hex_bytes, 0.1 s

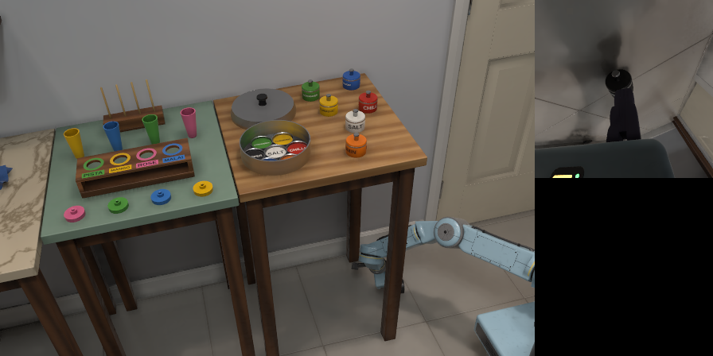R 321 1700 1442, 32 92 24, 1 -26 97, 0. Base. Camera 1798, -5 63 77, 100 8 0

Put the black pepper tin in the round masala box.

7FC7F987B8037FC80D9ED800800800
